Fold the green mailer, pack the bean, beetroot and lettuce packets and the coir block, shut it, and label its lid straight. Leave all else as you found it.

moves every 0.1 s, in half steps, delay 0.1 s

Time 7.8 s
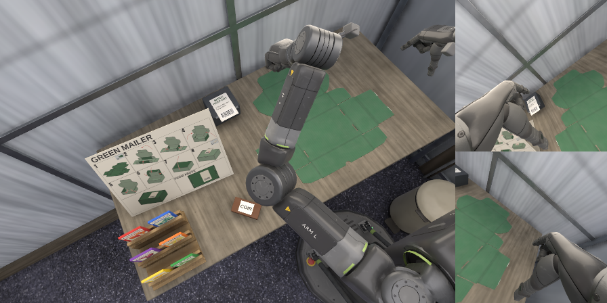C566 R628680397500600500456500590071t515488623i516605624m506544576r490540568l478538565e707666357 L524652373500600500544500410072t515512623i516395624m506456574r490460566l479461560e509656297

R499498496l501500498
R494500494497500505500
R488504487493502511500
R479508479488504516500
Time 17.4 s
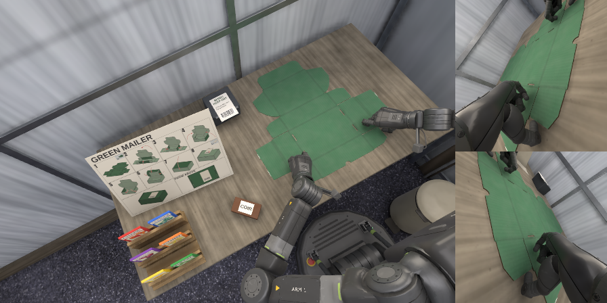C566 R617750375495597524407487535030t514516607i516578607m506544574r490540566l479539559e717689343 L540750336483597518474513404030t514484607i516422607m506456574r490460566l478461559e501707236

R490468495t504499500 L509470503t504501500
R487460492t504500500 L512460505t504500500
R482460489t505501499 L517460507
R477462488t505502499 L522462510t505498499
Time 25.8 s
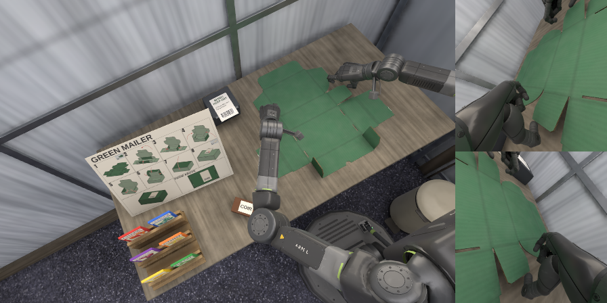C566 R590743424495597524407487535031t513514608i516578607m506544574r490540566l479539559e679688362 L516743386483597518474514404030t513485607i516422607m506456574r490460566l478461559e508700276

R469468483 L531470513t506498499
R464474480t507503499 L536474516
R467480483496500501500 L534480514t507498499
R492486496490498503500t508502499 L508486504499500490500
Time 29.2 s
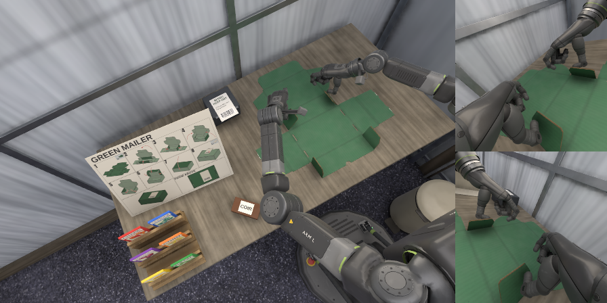C566 R569739416468593484418481553029t515516607i516578607m506544574r490540566l479539559e663690362 L535739399531594517496519402029t515484607i516422607m506456574r490460566l478461559e518699289

R472530486492518509500 L527532512503482489500
R477534486496512506500 L525534511502488493500
R484536490 L517534507
R489520493 L511520503
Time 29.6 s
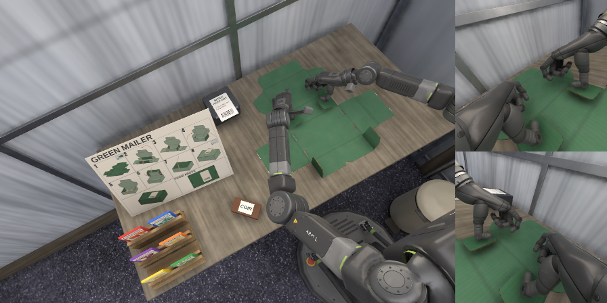C566 R563746413461591483426480564030t516516607i516578607m506544574r490540566l479539559e661694360 L541746402536591522509521403030t516484607i516422607m506456574r490460566l478461559e522703289

R499474498508498493500e508476512 L501474497501502510500
R506430500515496489500e525450526 L496430495500504519500
R517402513522492484500e530438528 L479402492500508527500
R530410514522490483500t499500500e528444522 L465410482499510530500
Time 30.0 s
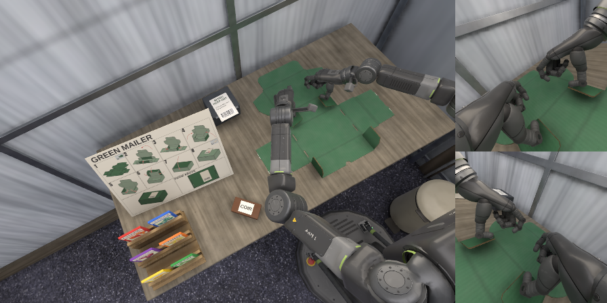C566 R563738414466594489423479561030t516516607i516578607m506544574r490540566l479539559e662690362 L540738402528593522505521402030t516484607i516422607m506456574r490460566l478461559e521702290

R541446478512492484500e544462513 L461446450498512526500t500499500
R549478438501494485500 L464478419498512520500
R552498414495496485500 L466498400497512518500
R551500410494498487500 L467502397497510518500
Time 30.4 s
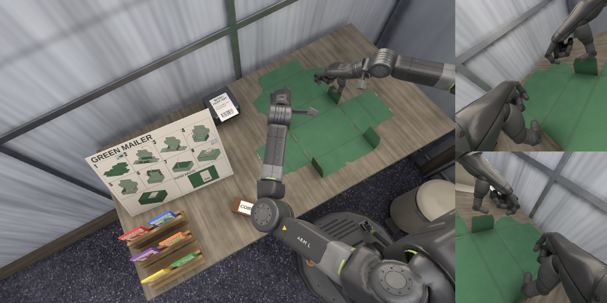C566 R572729408478597494418485555030t516516607i516578607m506544574r490540566l479539559e672682365 L532729390513597519494520402029t516484607i516422607m506456574r490460566l478461559e511697283

R553502410494498487500 L463506398497510518500
R554506411491498486500 L461516403499510517500e452492415
R548512420491498486500 L457528411499508517500
R541524430494498487500e533498492 L454538414499508517500
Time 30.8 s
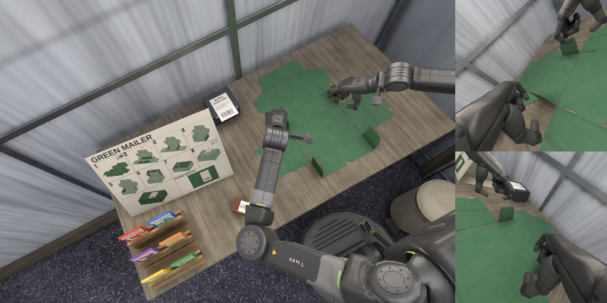C566 R584730390488599490417495555030t516516607i516578607m506544574r490540566l479539559e685681363 L523731370501598518484518403029t516483607i516422607m506456574r490460566l478461559e500697265

R527550454e518508492 L452542417499506517500
R515568474497498497500e505524490 L450544417499506517500
R506552487 L450546417499506517500
L452542423501506516500
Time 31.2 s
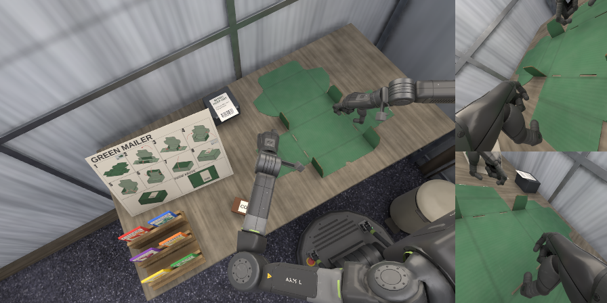C566 R589741381492599487416500554030t516516607i516578607m506544574r490540566l479539559e690683361 L513740353489598518478515404029t516483607i516422607m506456574r490460566l478461559e494695247

L472526450
L492508482
hold
hold
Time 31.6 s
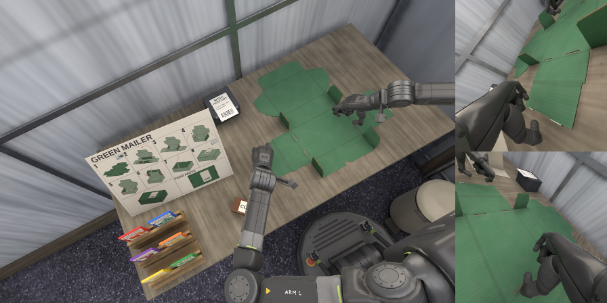C566 R589742381492599487416500554030t516516607i516578607m506544574r490540566l479539559e690684360 L507745344484597519475515404029t516483607i516422607m506456574r490460566l478461559e492693237

hold
hold
R501524497 L499508498
R501548497 L500520500
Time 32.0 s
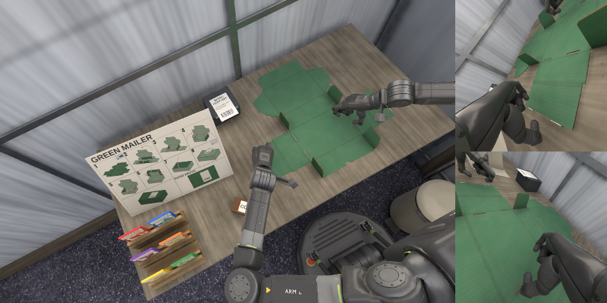C566 R589743381492599487416500554030t516516607i516578607m506544574r490540566l479539559e690685360 L507746344484597519475514404029t516483607i516422607m506456574r490460566l478461559e492693237

R502548499 L503528501500502500500
R502530499502502499500 L505524503
R502522499 L509514503
R501518497500500500500 L516506503t500501500
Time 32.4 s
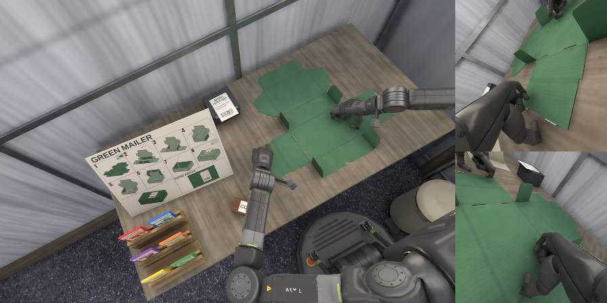C566 R589750381492599488416500554030t515516607i516578607m506544574r490540566l479539559e689688359 L507750345484597519474514404029t516483607i516422607m506456574r490460566l478461559e493695237

Rt501500500 L517504507
R501518497t501500500 L515502508
R502518499 L511492507
L506482504t502501500
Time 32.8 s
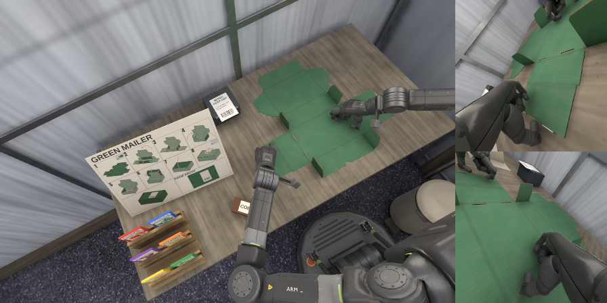C566 R589751381493599488416501554029t515517607i516578607m506544574r490540566l479539559e689688359 L510750346484597519474514404029t515484607i516422607m506456574r490460566l478461559e494696239

L506470504
L510466505
L513466508
L516466512t503499500
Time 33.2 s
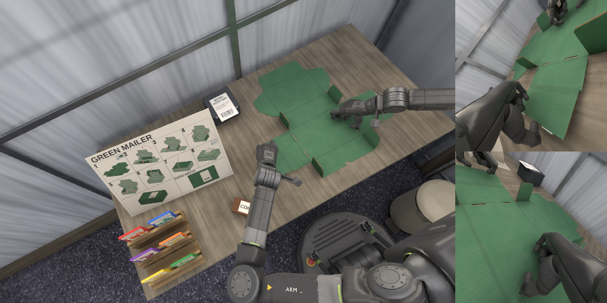C566 R589751381493599488416501554029t516517607i516578607m506544574r490540566l479539559e689688359 L511744346484597519474514404031t514485607i516422607m506456574r490460566l478461559e493695239

Rt501499501 L521468514
L526470515500500500500t504498499
L528474516
L533476519t505498498
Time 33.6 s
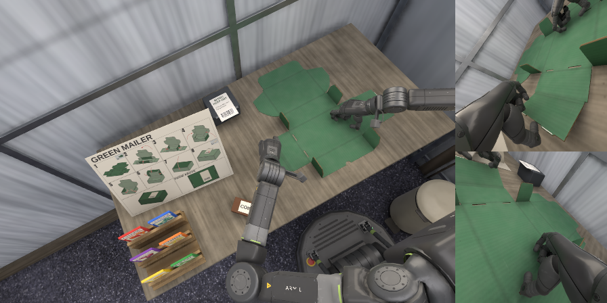C566 R589750381493599488416501554029t515516607i516578607m506544574r490540566l479539559e689688359 L514738348483597519474514404031t514485608i516422607m506456574r490460566l478461559e493694241

L533482519
L533486519t506498499
L514486510t506498499
Rt502498501 L486490496
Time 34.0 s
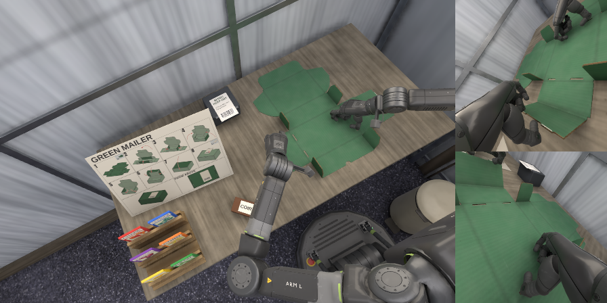C566 R589750381493599488416501554029t516517607i516578607m506544574r490540566l479539559e689688359 L519733350483597519474514405029t515483607i516422607m506456574r490460566l478461559e494694245

L452512480t503500500
L436532470t498501500
R501518496 L452528475t497502501
Rt500499500 L480510490t497501500
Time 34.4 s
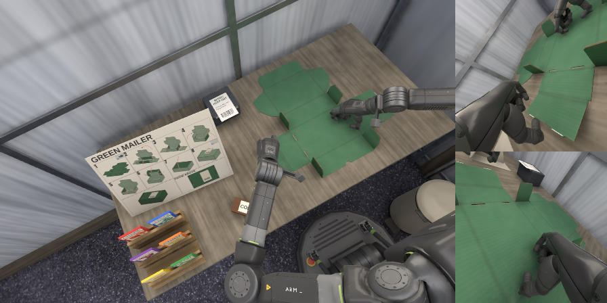C566 R589750381493599488416501554030t517516607i516578607m506544574r490540566l479539559e689688359 L510737346483597519474514404028t519483606i516422607m506456574r490460566l478461559e492692240

Lt498501500
hold
hold
hold
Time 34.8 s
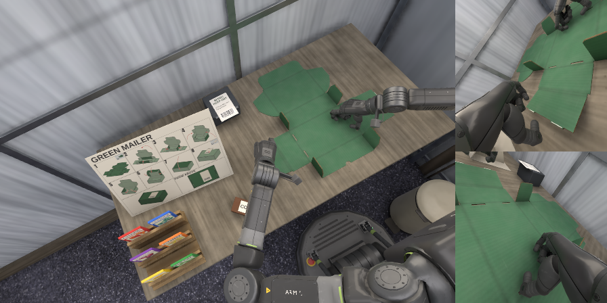C566 R589751381493599488416501554029t516516607i516578607m506544574r490540566l479539559e689688359 L509737345484597519474514404029t516484607i516422607m506456574r490460566l478461559e492691238

Rt500498501 L499500503
L499500504
hold
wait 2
L496546499
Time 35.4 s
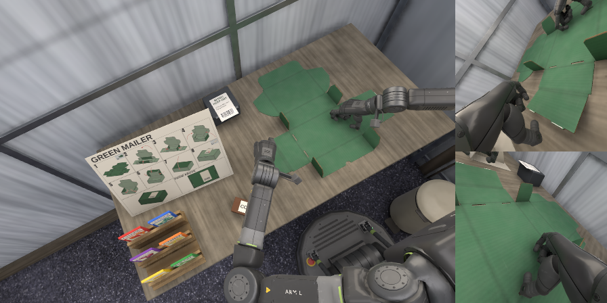C566 R589750381493599488416501554030t516516607i516578607m506544574r490540566l479539559e689688359 L509737346484597519474514404029t516484607i516422607m506456574r490460566l478461559e492691238

Rt501499500 L494584500
L501574502
L511532509500502500500
L525510513500512500500
